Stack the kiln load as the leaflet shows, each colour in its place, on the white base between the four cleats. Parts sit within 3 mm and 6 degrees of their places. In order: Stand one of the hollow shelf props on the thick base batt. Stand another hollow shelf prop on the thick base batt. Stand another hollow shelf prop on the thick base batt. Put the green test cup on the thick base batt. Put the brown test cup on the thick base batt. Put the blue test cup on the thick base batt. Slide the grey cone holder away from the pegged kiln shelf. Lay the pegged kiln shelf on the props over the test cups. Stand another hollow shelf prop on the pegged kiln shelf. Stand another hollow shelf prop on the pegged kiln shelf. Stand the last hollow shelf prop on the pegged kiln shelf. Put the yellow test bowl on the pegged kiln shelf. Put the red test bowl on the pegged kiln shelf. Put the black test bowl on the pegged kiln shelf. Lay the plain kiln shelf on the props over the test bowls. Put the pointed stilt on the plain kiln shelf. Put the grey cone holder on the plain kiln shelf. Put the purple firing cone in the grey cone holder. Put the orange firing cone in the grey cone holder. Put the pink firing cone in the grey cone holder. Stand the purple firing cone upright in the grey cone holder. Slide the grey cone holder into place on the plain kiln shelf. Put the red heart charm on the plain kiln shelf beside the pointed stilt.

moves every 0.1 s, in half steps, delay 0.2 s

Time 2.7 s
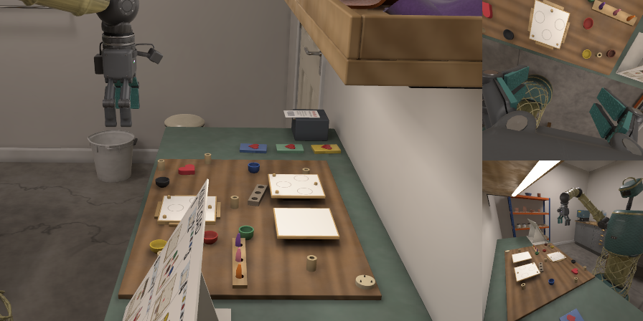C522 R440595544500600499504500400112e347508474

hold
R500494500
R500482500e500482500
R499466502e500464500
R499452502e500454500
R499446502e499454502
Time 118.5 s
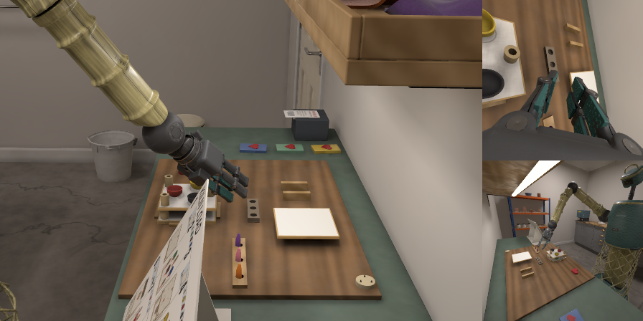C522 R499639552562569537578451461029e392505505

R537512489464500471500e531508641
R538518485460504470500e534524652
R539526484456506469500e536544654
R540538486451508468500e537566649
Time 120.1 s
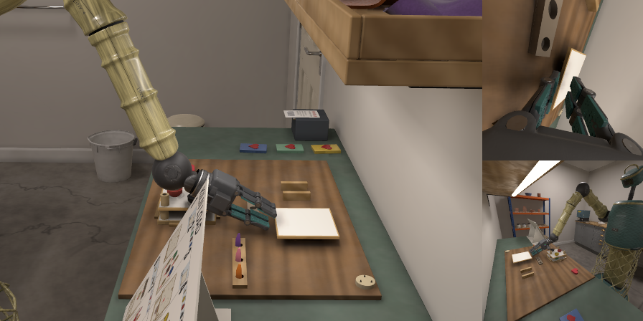C522 R516652545588547502547412501023e409521562

R525512500
R515508501
R506502501
R504500501
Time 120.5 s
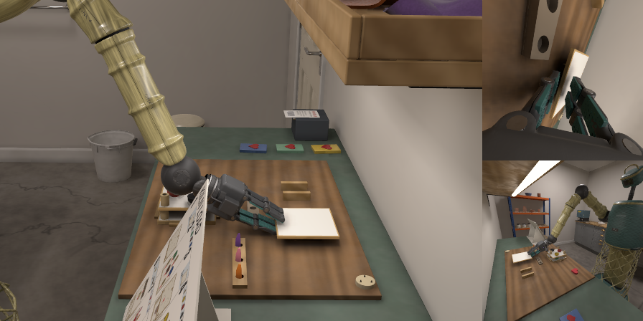C522 R521656546588547502547412501022e410526561

hold
hold
R498498500498500500477
hold
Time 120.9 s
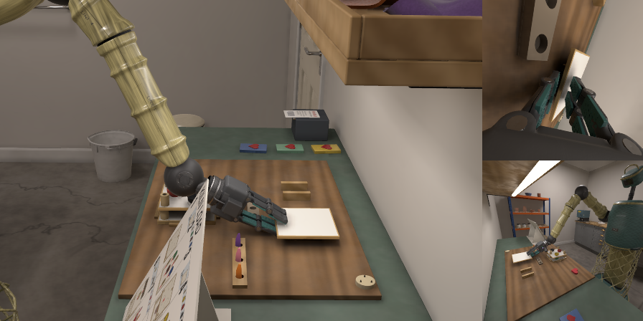C522 R522656546588547502547412501023e411526561

hold
hold
hold
hold
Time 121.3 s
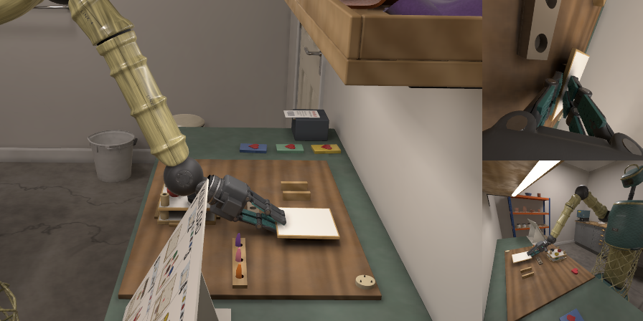C522 R522655546589546502546411501013e411526562

R500498502499500496500
R498490500500500490500
R498488500501500487500e502504501
R496488501499500486500e502504501
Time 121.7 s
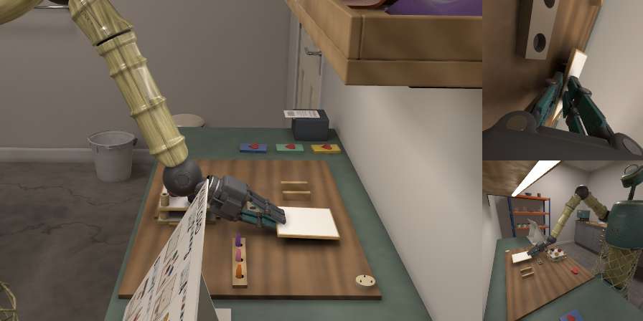C522 R522655546590543502542409501011e411527563

R496486501499500486500e501504504
R494482501501500485500
R492472500500500484500
R492458500501500477500
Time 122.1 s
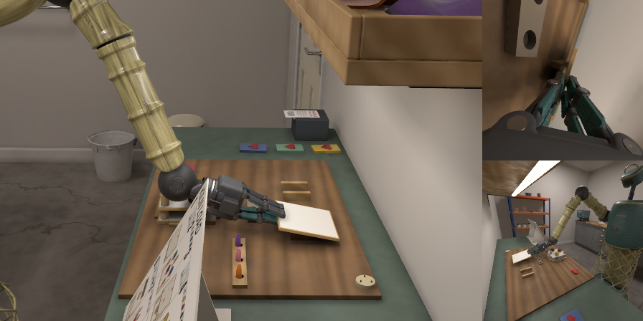C522 R522651546595531502531405501007e411528564

R492438500499500471500
R486424501501500469500
R469420507501500469500
R448430516499500471500
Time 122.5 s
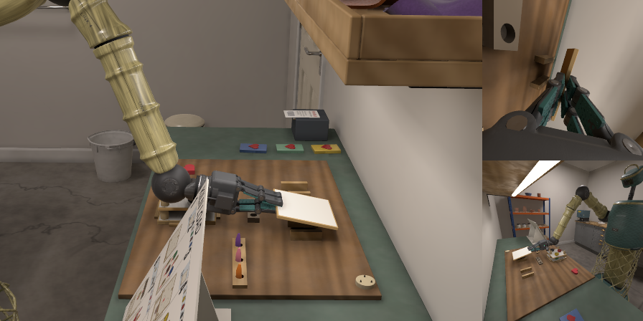C522 R520641546599514502514401500007e410525566

R422458527499500480500e485474522
R404484535499500488500e483474525
R396500539
R395506541e486482526
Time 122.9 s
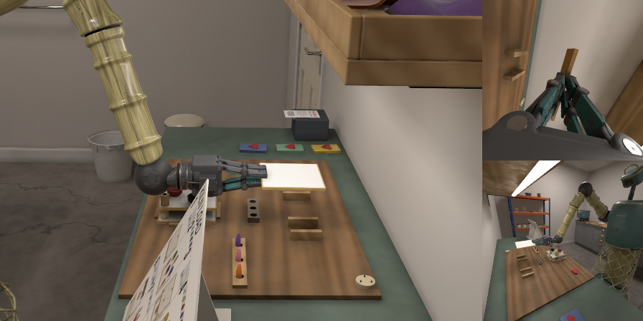C522 R507629549600498502498400500007e406518570

R394510539e493480487
R392512540e496484482
R396510537e493492506
R395510541e494500526
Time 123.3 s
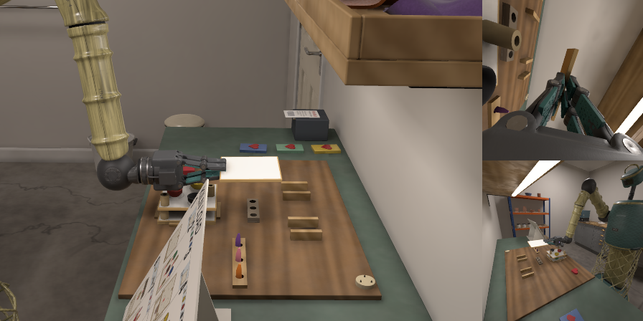C522 R487630557600497502497400501007e404515572

R397512543e497508530
R406514537e502514526
R430520525
R455522517
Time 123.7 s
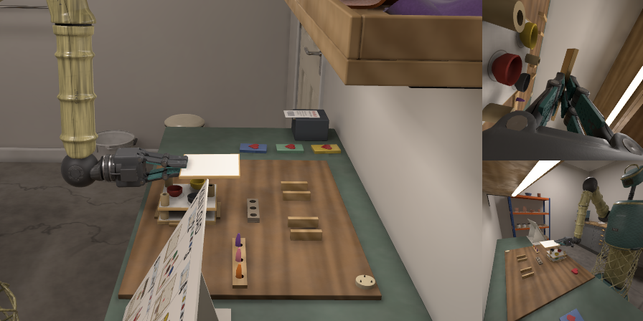C522 R462632566600497502497400500007e402514577

R478518509
R491512504
hold
R498504500
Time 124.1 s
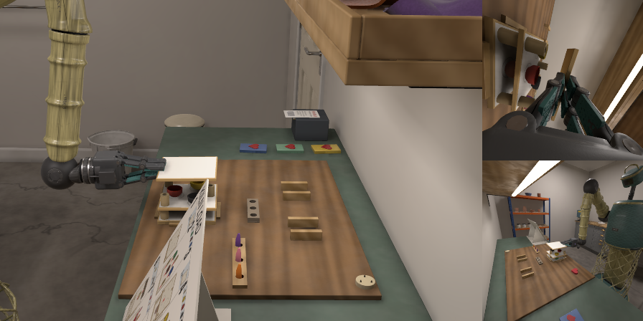C522 R453636569600497502497400500007e404518579

hold
hold
hold
R500516502
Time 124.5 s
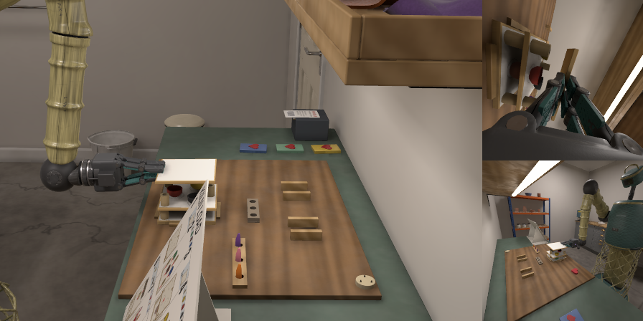C522 R453637569600497502497400500007e404519579

R503534503502498500500
R503538503
R500530500
R498516500500500500500
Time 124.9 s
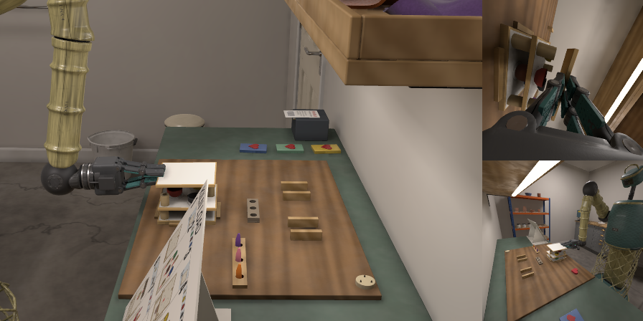C522 R453641569600497503497400499007e407524579

R498508500500500502510
hold
R500502500
hold
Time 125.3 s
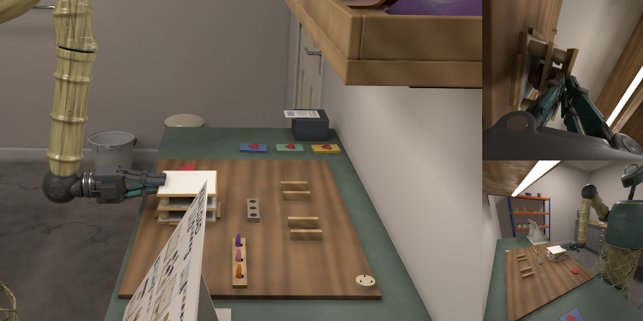C522 R453645569600498503498400499013e407526579

hold
hold
R480496501
R463486499500500500504e495490497
